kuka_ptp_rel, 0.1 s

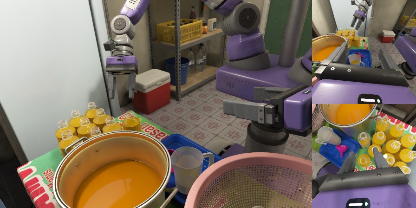R joints 32 30 8 103 28 28 87, 521 -293 223, 46 39 -80, 65 -76 0, 54. L joints 14 41 -2 93 52 80 39, 471 86 317, -9 -96 -25, -99 12 -9, 94. Torso joints 144. Camera 858 252 539, -58 -65 -49, -72 69 -6

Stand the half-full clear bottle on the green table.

R: PTP_REL {A1 -2.37, A2 2.09, A3 -0.68, A4 -1.70, A5 -0.25, A6 -0.97, A7 1.68}
